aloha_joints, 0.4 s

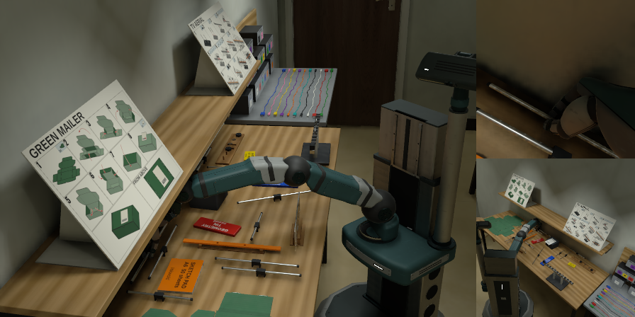R joints 22 52 46 41 30, 796 -263 20, 23 23 -95, 70 -71 0, 0, tips 15 35 125, 16 57 126, 6 43 75. Torso joints 319. Base. Camera 1220 1070 1025, -45 -77 -45, -84 53 -7
[0.382, 0.899, 0.808, 0.724, 0.521, 0.00, 0.015, 0.035, 0.125, 0.016, 0.057, 0.126, 0.006, 0.043, 0.075, 0.319, 0.000, 0.000, 0.000]

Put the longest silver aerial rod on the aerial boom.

[0.382, 0.888, 0.791, 0.746, 0.517, 0.00, 0.015, 0.044, 0.122, 0.017, 0.048, 0.123, 0.006, 0.043, 0.072, 0.319, 0.000, 0.000, 0.000]
